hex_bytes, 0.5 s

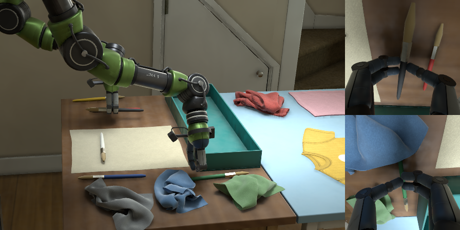R 99 755 1364, 4 100 1, -22 0 97, 0, tips 0 -7 129, 12 6 130, -12 5 130. L -189 758 1777, 0 100 0, -15 0 99, 10, tips 0 15 129, 12 -12 131, -12 -12 131. Base. Camera 788, 1 39 92, 100 -4 0

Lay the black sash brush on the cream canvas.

8048007AC7F780C801FFF80080F7EF8007FC7F98007F57FA8147877D3806783721FFF800800800800800800800800800800800800
